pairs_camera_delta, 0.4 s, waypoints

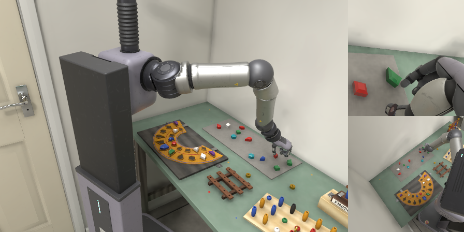R 462 164 1166, 5 75 66, 96 14 -23, 19, tips 12 18 104, 13 61 105, 5 36 62, -8 34 55. Base. Camera 1527, 1 -87 -49

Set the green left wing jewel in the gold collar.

position x=+50 y=+15 z=+6 rotation rx=+1.9 ry=-0.1 rz=-0.7 grip=+1 thumb thumb_x=+0 thumb_y=+0 thumb_z=+0 index index_x=+0 index_y=+0 index_z=+0 middle middle_x=+0 middle_y=+0 middle_z=-1 ring ring_x=+0 ring_y=+0 ring_z=+0 | base forward=+0 left=+0 turn_left=+0.0
